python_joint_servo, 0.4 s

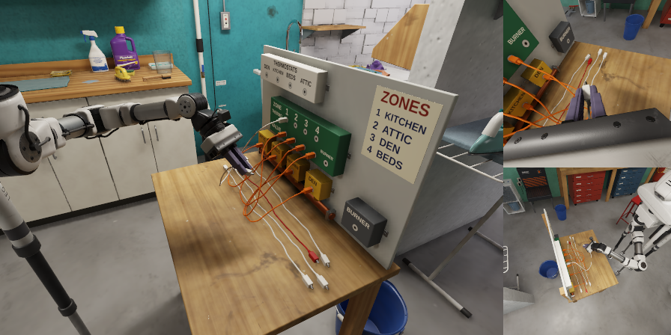R joints -75 76 82 122 87 56 13, 729 -35 200, 41 -63 -66, -83 -56 1, 13. Torso joints 607. Base. Camera 494 -615 585, 34 78 -52, 91 -40 0
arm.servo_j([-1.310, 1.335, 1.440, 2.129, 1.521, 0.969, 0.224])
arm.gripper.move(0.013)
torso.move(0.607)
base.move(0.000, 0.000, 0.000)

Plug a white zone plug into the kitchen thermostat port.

arm.servo_j([-1.363, 1.458, 1.333, 2.081, 1.588, 0.982, -0.054])
arm.gripper.move(0.000)
